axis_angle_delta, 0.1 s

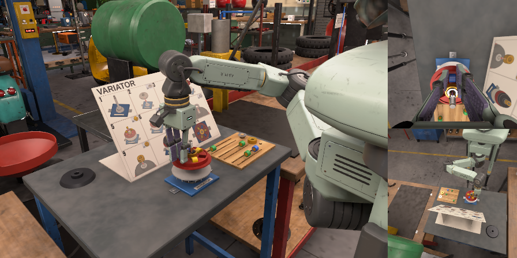R 610 111 106, 0 0 -100, 98 19 0, 16. Camera 11 487 500, 74 -53 -41, -59 -81 -3

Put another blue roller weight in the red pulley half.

position: 0.0 0.0 0.0; gripper: 2.9
